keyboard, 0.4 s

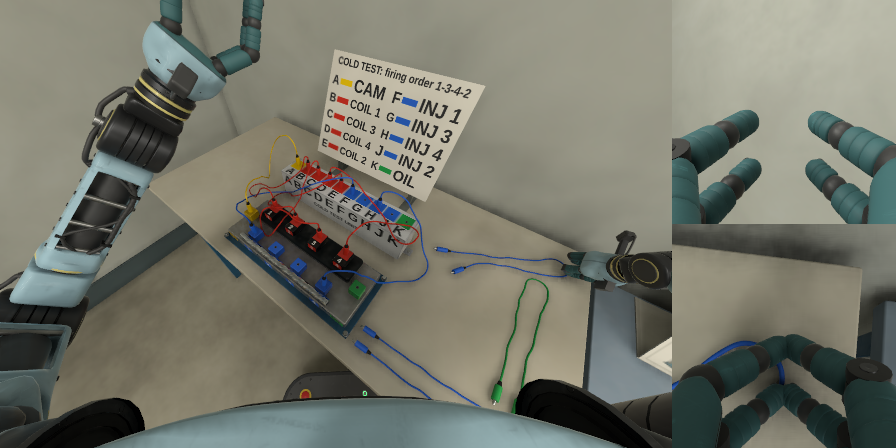R 652 555 280, 26 86 45, 87 0 -50, 0, tips 18 -3 130, 19 6 131, -19 4 130, -19 -5 130. L -119 37 375, 65 -60 46, 60 78 18, 30, tips 19 23 131, 19 -24 131, -19 -24 131, -19 23 131. Base. Head -2 52. Camera 1399, 0 79 61, 100 0 0

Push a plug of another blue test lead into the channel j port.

R> d1 r23 thumb 0 -11 8 index 0 13 14 middle 0 13 14 ring 0 -13 13
